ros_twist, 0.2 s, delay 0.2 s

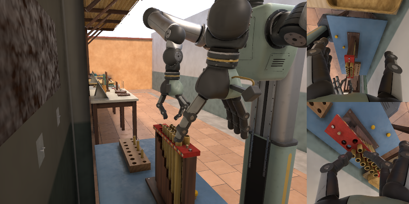R 418 -1 354, 2 1 -100, -79 61 -1, 25, tips 0 -22 145, 23 93 136, 0 21 146, -23 93 137. L 475 356 415, -1 -17 -99, 100 -1 -1, 126, tips 0 76 145, 23 -74 147, 0 -74 147, -23 -74 147. Base. Camera 728 721 567, -30 -93 -20, -95 31 0

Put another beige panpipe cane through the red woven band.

right_twist: {linear: {x: 0.023, y: -0.205, z: 0.000}, angular: {x: -0.03, y: 0.03, z: 0.66}}
right_gripper: {position: 0.033}
right_thumb: {thumb_x: 0.000, thumb_y: 0.000, thumb_z: 0.000}
right_index: {index_x: 0.000, index_y: 0.005, index_z: -0.001}
right_middle: {middle_x: 0.000, middle_y: 0.000, middle_z: 0.000}
right_ring: {ring_x: 0.000, ring_y: 0.004, ring_z: -0.006}
left_twist: {linear: {x: 0.000, y: 0.000, z: 0.000}, angular: {x: 0.00, y: 0.00, z: 0.00}}
left_gripper: {position: 0.126}
left_thumb: {thumb_x: 0.000, thumb_y: 0.000, thumb_z: 0.000}
left_index: {index_x: 0.000, index_y: 0.000, index_z: 0.000}
left_middle: {middle_x: 0.000, middle_y: 0.000, middle_z: 0.000}
left_ring: {ring_x: 0.000, ring_y: 0.000, ring_z: 0.000}
cmd_vel: {linear: {x: 0.000, y: 0.000}, angular: {z: 0.00}}
